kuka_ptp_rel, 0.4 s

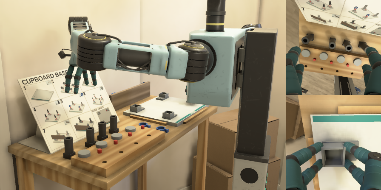R joints 77 120 -101 116 -93 68 97, 240 -533 25, 0 1 -100, 18 98 1, 34, tips 19 -25 130, 19 25 131, -19 25 131, -19 -25 130. L joints 97 31 -85 85 -85 99 -35, 513 122 208, 0 0 -100, 0 -100 0, 112, tips 19 66 131, 19 -66 131, -19 -66 131, -19 66 131. Torso joints 737. Base. Camera -163 1160 512, 37 -89 -27, -92 -38 0

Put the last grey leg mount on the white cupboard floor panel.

R: PTP_REL {A1 -0.49, A2 -0.70, A3 -1.37, A4 -0.54, A5 -0.53, A6 -1.78, A7 0.21}
R: GRIP(19.2)
